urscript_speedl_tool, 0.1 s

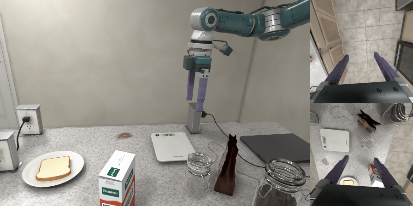R 127 215 588, 0 100 0, 15 0 -99, 80. L 121 211 -106, 0 100 0, 15 0 -99, 80. Camera 516, 2 36 93, 100 -4 0

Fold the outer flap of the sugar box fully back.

speedl(in_tool([-0.001, -0.001, 0.086, 0.00, 0.00, 0.00]), a=5) # right
rq_move(0) # right
speedl(in_tool([0.000, -0.001, 0.087, 0.00, 0.00, 0.00]), a=5) # left
rq_move(0) # left
